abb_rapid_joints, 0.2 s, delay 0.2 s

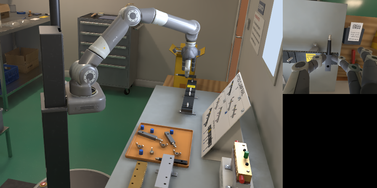R joints -20 39 -20 69 -11 87 -85, 714 103 129, 2 2 -100, 49 87 3, 13, tips 0 -23 175, 30 94 176, 0 13 177, -30 95 176. Torso joints 673. Base. Camera -148 -1534 730, 30 87 -38, 95 -31 5
MoveAbsJ [-20.3,38.7,-19.8,69.3,-11.4,86.7,-85.0], vmax, fine, tool0;
g_MoveTo 13.1;
Set_thumb [0.0,-23.3,174.9];
Set_index [30.3,94.2,176.0];
Set_middle [0.0,13.1,177.4];
Set_ring [-30.3,94.9,176.1];
Set_torso [672.7];
Set_base [0.0,0.0,0.0];

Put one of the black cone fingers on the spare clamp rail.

MoveAbsJ [-20.6,39.5,-20.0,69.3,-9.9,85.0,-84.5], vmax, fine, tool0;
g_MoveTo 0.0;
Set_thumb [0.0,0.6,164.8];
Set_index [30.3,94.2,175.9];
Set_middle [0.0,-21.9,157.4];
Set_ring [-30.3,94.8,176.2];
Set_base [0.1,0.0,0.0];
